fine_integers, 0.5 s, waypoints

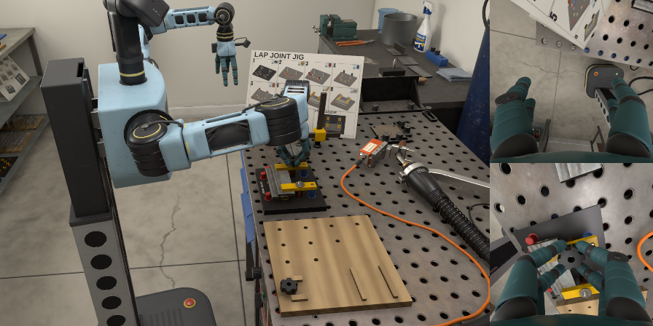R 490 -8 81, 0 0 -100, 89 -45 0, 12, tips 20 -14 129, 19 14 129, -19 14 130, -19 -14 130. L 387 418 207, 0 0 -100, 0 -100 0, 112, tips 19 66 131, 19 -66 131, -19 -66 131, -19 66 131. Base. Camera 47 -1071 777, 22 82 -53, 96 -27 -1
49036,-840,8056,26711,16518,-55,1160,1991,-1384,12876,1857,1396,12940,-1857,1404,12959,-1857,-1384,12965,38736,41786,20711,31397,-1,-34,11170,1855,6607,13105,1857,-6614,13101,-1857,-6614,13101,-1857,6609,13103,0,0,0

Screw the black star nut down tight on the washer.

49018,-811,8186,31231,-3045,10,51,1883,838,11656,1857,-2113,10587,-1857,-2131,10560,-1857,2208,10514,38726,41799,20700,31407,1,-15,11170,1856,6607,13106,1857,-6614,13101,-1857,-6614,13101,-1857,6609,13103,-10,0,0
